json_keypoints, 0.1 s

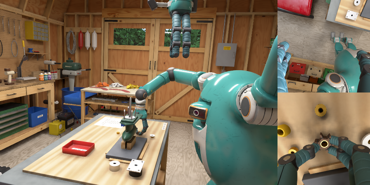R 404 -324 32, 1 1 -100, -91 42 0, 11, tips 0 -14 144, 12 16 146, -12 13 146. L 305 316 504, 0 0 -100, 0 -100 0, 126, tips 0 75 145, 12 -74 147, -12 -74 147. Base. Camera 384 862 485, 3 -98 -17, -100 -4 5
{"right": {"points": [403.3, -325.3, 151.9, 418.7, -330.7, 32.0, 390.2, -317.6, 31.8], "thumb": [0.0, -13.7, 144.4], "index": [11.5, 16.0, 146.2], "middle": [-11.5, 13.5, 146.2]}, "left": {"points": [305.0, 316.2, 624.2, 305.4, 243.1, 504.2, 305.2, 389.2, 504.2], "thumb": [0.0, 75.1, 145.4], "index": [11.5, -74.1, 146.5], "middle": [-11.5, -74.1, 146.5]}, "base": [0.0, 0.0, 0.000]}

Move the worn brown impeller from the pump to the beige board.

{"right": {"points": [403.5, -324.6, 147.8, 414.2, -327.7, 27.9, 396.0, -319.4, 27.8], "thumb": [0.0, 12.3, 130.4], "index": [11.5, -7.1, 135.2], "middle": [-11.5, -11.5, 133.2]}, "left": {"points": [304.9, 316.4, 624.2, 305.3, 243.3, 504.2, 305.0, 389.4, 504.2]}, "base": [0.0, -0.2, 0.000]}
